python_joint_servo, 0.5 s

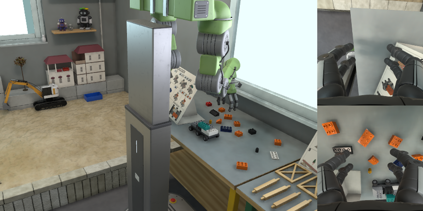R joints -34 1 50 51 134 128 -98, 462 65 98, 0 0 -100, -6 -100 0, 87, tips 18 -52 146, 18 51 146, -18 51 146, -18 -51 146. L joints 81 -29 69 60 137 124 -124, 134 554 78, 0 0 -100, 100 2 0, 72, tips 18 44 147, 18 -44 146, -18 -43 147, -18 43 147. Torso joints 780. Base. Camera -713 -1116 798, 47 79 -40, 87 -50 2
right.servo_j([-0.601, 0.021, 0.875, 0.887, 2.345, 2.234, -1.704])
right.gripper.move(0.087)
right.move_thumb(0.018, -0.052, 0.146)
right.move_index(0.018, 0.051, 0.146)
right.move_middle(-0.018, 0.051, 0.146)
right.move_ring(-0.018, -0.051, 0.146)
left.servo_j([1.421, -0.509, 1.204, 1.048, 2.385, 2.169, -2.163])
left.gripper.move(0.072)
left.move_thumb(0.018, 0.044, 0.147)
left.move_index(0.018, -0.044, 0.146)
left.move_middle(-0.018, -0.043, 0.147)
left.move_ring(-0.018, 0.043, 0.147)
torso.move(0.780)
base.move(0.000, 0.000, 0.000)

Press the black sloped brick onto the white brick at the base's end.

right.servo_j([-0.772, 0.303, 0.564, 0.749, 2.496, 1.971, -1.382])
right.move_thumb(0.018, -0.051, 0.146)
right.move_index(0.018, 0.051, 0.147)
right.move_ring(-0.018, -0.050, 0.147)
left.servo_j([1.421, -0.512, 1.206, 1.051, 2.384, 2.170, -2.164])
left.move_middle(-0.018, -0.044, 0.147)
left.move_ring(-0.018, 0.044, 0.147)
